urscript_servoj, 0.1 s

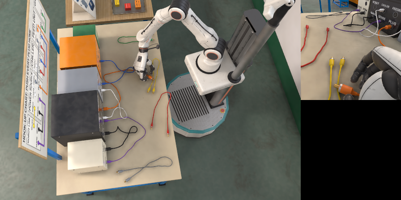R joints 40 42 114 -108 -67 88, 442 -107 15, -29 39 -88, 80 60 0, 17, tips 24 40 154, 25 94 156, 9 62 105, -14 57 93, -31 55 84. Torso joints 584. Base. Camera 763 695 1683, -15 -35 -93, -94 33 3
servoj([0.6962, 0.7301, 1.9886, -1.8888, -1.1722, 1.5414])
rq_move(224)
set_thumb([0.024, 0.040, 0.154])
set_index([0.025, 0.094, 0.156])
set_middle([0.009, 0.062, 0.105])
set_ring([-0.014, 0.057, 0.093])
set_little([-0.031, 0.055, 0.084])
set_torso([0.584])
set_base([0.000, 0.000, 0.0000])

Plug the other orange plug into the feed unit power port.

servoj([0.6939, 0.7388, 2.0039, -1.8766, -1.1482, 1.5081])
set_index([0.024, 0.093, 0.156])
set_little([-0.030, 0.055, 0.084])
